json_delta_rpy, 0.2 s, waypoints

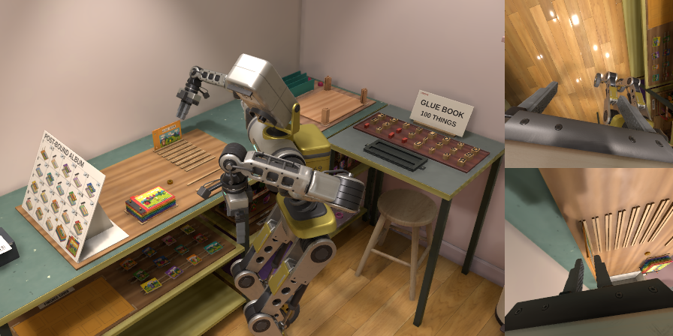R 291 -705 133, 49 29 -82, -50 86 1, 20. L 272 378 329, 0 0 -100, 0 -100 0, 110. Base. Camera 483 1423 1185, -20 -82 -54, -97 25 -1

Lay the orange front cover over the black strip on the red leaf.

{"right": {"position": {"x": 8.7, "y": 4.9, "z": -7.0}}}
